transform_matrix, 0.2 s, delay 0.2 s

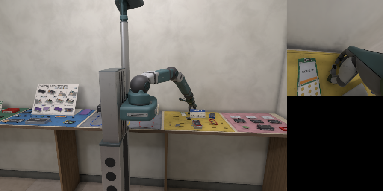R 445 640 848, -9 8 -99, 66 75 0, 12, tips 17 28 106, 17 66 108, 6 43 74. Base. Camera 209 -1070 1405, -12 97 -22, 99 12 -1
matrix: -0.746 0.661 -0.085 0.445 0.656 0.750 0.077 0.640 0.115 0.002 -0.993 0.848; gripper: 0.012; thumb: 0.017 0.028 0.106; index: 0.017 0.066 0.108; middle: 0.006 0.043 0.074
base: 0.000 0.000 0.000

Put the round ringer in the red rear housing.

matrix: -0.745 0.661 -0.085 0.445 0.657 0.750 0.076 0.640 0.114 0.001 -0.993 0.847; gripper: 0.004; thumb: 0.017 0.033 0.106; index: 0.019 0.059 0.108; middle: 0.006 0.043 0.075
